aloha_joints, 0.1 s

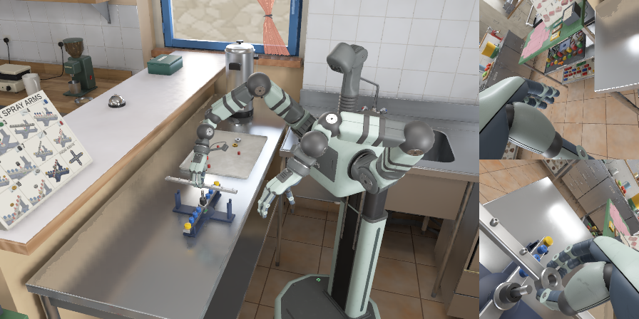R joints 139 3 -25 98 -49 -16 -39, 542 -224 159, 0 0 -100, 70 72 0, 23, tips 13 20 104, 21 56 106, 5 56 105, -9 35 47. L joints 167 39 38 103 60 -24 -33, 494 268 354, 0 0 -100, -100 0 0, 81, tips 13 10 103, 18 -89 104, 3 -89 105, -11 -90 102. Torso joints 730. Base. Camera 975 1039 1005, -38 -79 -49, -90 43 0
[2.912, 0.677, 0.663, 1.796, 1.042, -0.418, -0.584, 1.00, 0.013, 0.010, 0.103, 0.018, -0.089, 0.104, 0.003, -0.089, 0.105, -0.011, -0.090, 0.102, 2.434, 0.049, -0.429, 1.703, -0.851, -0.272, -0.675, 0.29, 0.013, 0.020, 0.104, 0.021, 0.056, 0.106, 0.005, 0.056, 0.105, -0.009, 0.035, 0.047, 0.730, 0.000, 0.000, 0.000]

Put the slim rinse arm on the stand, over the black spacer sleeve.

[2.911, 0.677, 0.663, 1.795, 1.041, -0.418, -0.584, 1.00, 0.013, 0.010, 0.103, 0.018, -0.089, 0.104, 0.003, -0.089, 0.105, -0.011, -0.090, 0.102, 2.430, 0.062, -0.431, 1.707, -0.858, -0.270, -0.682, 0.11, 0.015, 0.041, 0.097, 0.019, 0.044, 0.102, 0.005, 0.048, 0.102, -0.009, 0.035, 0.047, 0.730, 0.000, 0.000, 0.000]
